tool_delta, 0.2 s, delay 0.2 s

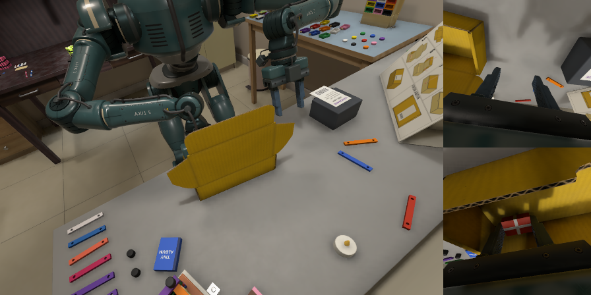R -85 470 333, 15 90 -42, 93 2 36, 48. L 141 371 488, 13 93 -33, 93 0 38, 60. Base. Camera 1198, -10 72 69, 99 14 0

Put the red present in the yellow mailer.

R500500501500500500510 L500500500 B500500500
